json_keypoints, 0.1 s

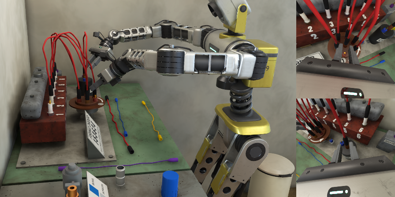R 605 -325 170, 59 58 -57, 71 -70 3, 23. L 581 -63 153, 68 -32 -66, -46 -89 -4, 19. Base. Camera 571 1270 608, -15 -92 -35, -99 14 4
{"right": {"points": [534.5, -394.3, 238.2, 589.5, -309.7, 169.8, 620.5, -340.0, 171.0]}, "left": {"points": [499.7, -24.6, 232.5, 572.0, -80.7, 152.3, 590.2, -45.9, 154.1]}, "base": [0.0, 0.0, 0.000]}

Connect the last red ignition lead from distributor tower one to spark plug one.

{"right": {"points": [530.4, -392.6, 248.9, 578.2, -315.0, 167.9, 610.6, -343.7, 171.2]}, "left": {"points": [491.1, -6.7, 245.8, 554.7, -59.0, 156.4, 574.9, -25.5, 159.7]}, "base": [0.1, 0.0, 0.000]}
